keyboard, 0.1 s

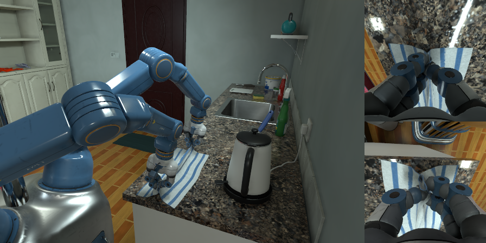R -72 492 670, -15 99 6, -92 -16 37, 0, tips 0 -8 110, 16 9 113, -16 9 114. L 55 492 987, -15 99 6, 92 16 -37, 0, tips 0 8 116, 17 -6 119, -18 -6 119. Camera 551, 1 36 93, 100 -2 0

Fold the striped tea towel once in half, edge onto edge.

R> a2 r1 w1 L> a2 r2 w1
